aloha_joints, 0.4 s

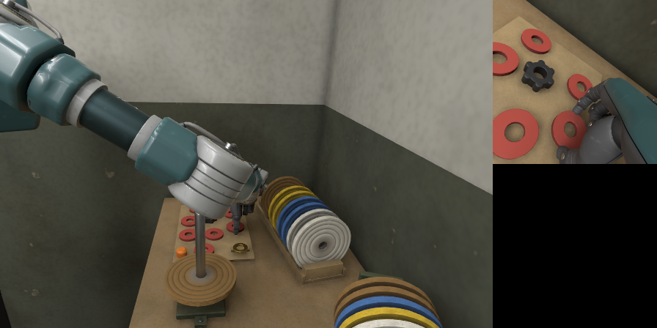R joints 55 31 -88 77 83 -34 -27, 530 -6 22, -5 3 -100, 42 91 0, 30, tips 15 16 124, 15 79 125, 7 44 66, -10 41 59, -21 40 53. Torso joints 777. Base. Camera 135 -718 527, 48 80 -36, 86 -50 4
[0.954, 0.549, -1.528, 1.345, 1.457, -0.597, -0.474, 0.32, 0.015, 0.016, 0.124, 0.015, 0.079, 0.125, 0.007, 0.044, 0.066, -0.010, 0.041, 0.059, -0.021, 0.040, 0.053, 0.777, 0.000, 0.000, 0.000]

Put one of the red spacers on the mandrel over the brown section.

[0.995, 0.596, -1.520, 1.440, 1.431, -0.644, -0.409, 0.16, 0.015, 0.023, 0.123, 0.016, 0.071, 0.125, 0.007, 0.045, 0.065, -0.010, 0.041, 0.058, -0.021, 0.041, 0.053, 0.777, 0.000, 0.000, 0.000]
